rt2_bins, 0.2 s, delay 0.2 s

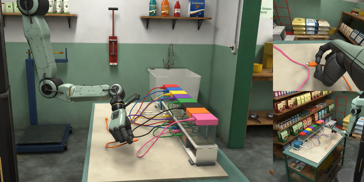R 436 -387 70, 34 -30 -89, -68 -74 -1, 0, tips 22 47 128, 31 64 130, 8 55 75, -13 51 66. Base. Camera 31 -1440 595, 37 90 -24, 93 -37 2

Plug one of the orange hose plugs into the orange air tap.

0 159 132 127 142 122 148 255 129 133 126 129 124 124 128 128 128 128 128 128 128 128 128
